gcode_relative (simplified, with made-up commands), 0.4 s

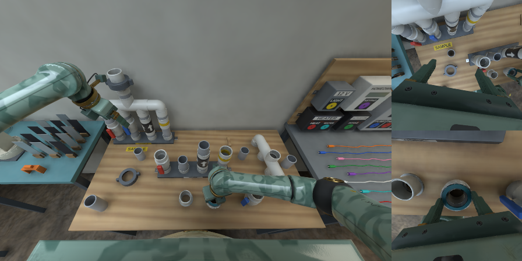R 287 -85 787, 0 0 -100, 26 -96 0, 66. L 494 310 1068, 24 -12 -96, -43 -90 1, 94. Base. Head 0 50. Camera 116 0 1457, 64 0 -77, 0 -100 0

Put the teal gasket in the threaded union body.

T1 G91 G1 X-0.6 Y0.0 Z-0.2 A0.3 B0.0 C0.0 S91.0
